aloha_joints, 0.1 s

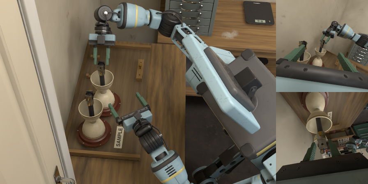R joints -25 93 72 76 -49 90 111, 470 -540 294, 32 63 -71, -89 45 0, 41. L joints 84 -9 -52 91 -112 35 -20, 468 -272 323, 9 -100 3, -100 -9 -1, 110. Torso joints 336. Base. Camera 822 651 1523, -27 -60 -76, -92 40 1
[1.459, -0.149, -0.914, 1.595, -1.963, 0.610, -0.350, 1.00, -0.438, 1.619, 1.257, 1.333, -0.858, 1.574, 1.940, 0.37, 0.336, 0.000, 0.000, 0.000]

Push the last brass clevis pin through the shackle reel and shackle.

[1.459, -0.149, -0.914, 1.595, -1.964, 0.610, -0.350, 1.00, -0.426, 1.619, 1.263, 1.317, -0.862, 1.598, 1.939, 0.37, 0.336, 0.000, 0.000, 0.000]
